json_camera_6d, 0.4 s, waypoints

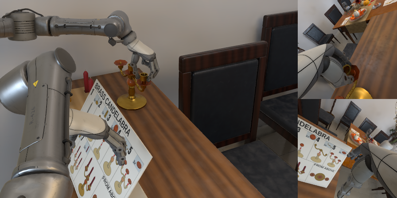R -129 132 758, -2 85 53, 97 -12 22, 104, tips 9 -10 133, 25 112 135, 7 113 135, -11 113 131. L -21 -89 1328, -3 85 53, -98 -14 16, 29, tips 15 -28 134, 26 -73 135, 7 -73 135, -11 -45 61. Base. Camera 806, 2 -85 -53
{"right": {"position": [-0.129, 0.132, 0.758], "rotation": [-0.248, -0.521, 0.817, 0.969, -0.118, 0.218], "gripper": 0.104, "thumb": [0.009, -0.010, 0.133], "index": [0.025, 0.112, 0.135], "middle": [0.007, 0.113, 0.135], "ring": [-0.011, 0.113, 0.131]}, "left": {"position": [-0.021, -0.089, 1.328], "rotation": [-0.213, 0.512, -0.832, -0.976, -0.142, 0.163], "gripper": 0.029, "thumb": [0.015, -0.028, 0.134], "index": [0.026, -0.073, 0.135], "middle": [0.007, -0.073, 0.135], "ring": [-0.011, -0.045, 0.061]}, "base": [0.000, 0.000, 0.000]}

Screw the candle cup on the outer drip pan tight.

{"right": {"position": [-0.128, 0.132, 0.758], "rotation": [-0.249, -0.516, 0.819, 0.968, -0.111, 0.224], "gripper": 0.104, "thumb": [0.009, -0.010, 0.133], "index": [0.025, 0.112, 0.135], "middle": [0.007, 0.113, 0.135], "ring": [-0.011, 0.113, 0.131]}, "left": {"position": [-0.021, -0.088, 1.329], "rotation": [0.589, 0.438, -0.679, -0.808, 0.292, -0.512], "gripper": 0.033, "thumb": [0.015, -0.026, 0.133], "index": [0.026, -0.074, 0.135], "middle": [0.007, -0.076, 0.135], "ring": [-0.011, -0.044, 0.066]}, "base": [0.000, 0.000, 0.001]}
